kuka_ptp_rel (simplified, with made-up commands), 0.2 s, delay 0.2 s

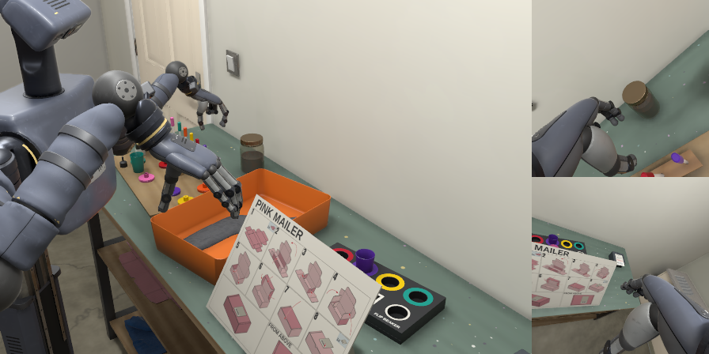R joints 89 54 -50 122 -99 100 -132, 459 -200 1321, 0 0 -100, 97 26 0, 96, tips 15 -12 123, 21 106 124, 4 106 125, -13 107 122, -28 104 102. L joints -33 38 91 86 55 -85 -24, 107 772 1065, 1 0 -100, -74 -67 0, 58, tips 15 -10 124, 23 -83 125, 6 -83 125, -10 -40 66, -21 -39 60. Torso joints 831. Base. Camera 796 -971 1783, -25 86 -44, 96 27 -2

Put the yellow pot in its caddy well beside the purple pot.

L: PTP_REL {A1 -2.52, A2 -0.64, A3 4.78, A4 -3.67, A5 -0.68, A6 1.13, A7 -1.49}
L: GRIP(58.3)
